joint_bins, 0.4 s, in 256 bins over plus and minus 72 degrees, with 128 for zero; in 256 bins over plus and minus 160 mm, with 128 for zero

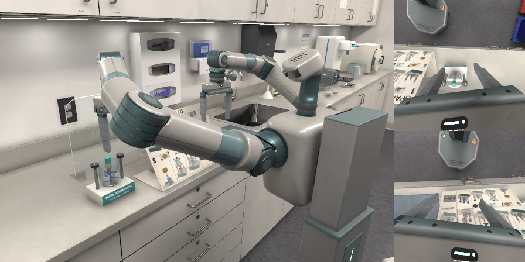R joints 116 6 -79 100 -62 98 -81, 435 79 235, 0 0 -100, 0 100 0, 128. L joints 12 116 8 106 121 -102 39, 384 552 253, 0 -1 -100, -37 93 0, 90. Torso joints 634. Base. Camera -479 891 615, 75 -57 -34, -61 -79 0

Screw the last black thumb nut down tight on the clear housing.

done
